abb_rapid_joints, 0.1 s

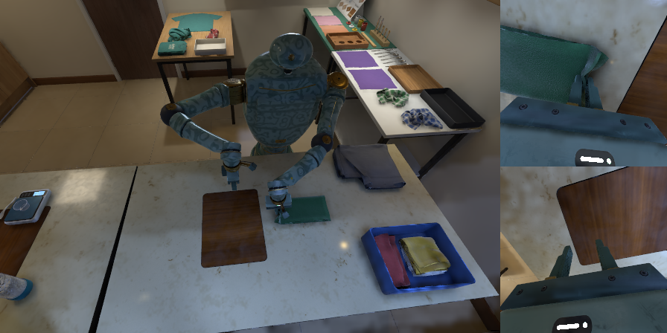R joints 115 58 -108 117 122 -97 -4, 460 -270 150, 0 -1 -100, 100 1 0, 44. L joints 81 -16 -82 40 97 -108 88, 552 -71 17, 1 12 -99, -5 -99 -12, 8. Torso joints 242. Base. Camera 1017 -241 981, -61 5 -79, 9 100 -1
T_ROB_R: MoveAbsJ [115.0,58.0,-107.9,116.6,122.3,-97.3,-3.6], vmax, fine, tool0;
T_ROB_R: g_MoveTo 44.5;
T_ROB_L: MoveAbsJ [81.3,-16.4,-82.0,39.6,96.9,-107.6,87.8], vmax, fine, tool0;
T_ROB_L: g_MoveTo 8.1;
Set_torso [241.6];
Set_base [0.0,0.0,0.0];

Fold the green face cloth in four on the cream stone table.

T_ROB_L: MoveAbsJ [81.2,-15.8,-82.0,40.5,97.0,-107.8,88.1], vmax, fine, tool0;
T_ROB_L: g_MoveTo 5.9;
Set_base [0.1,0.0,0.0];
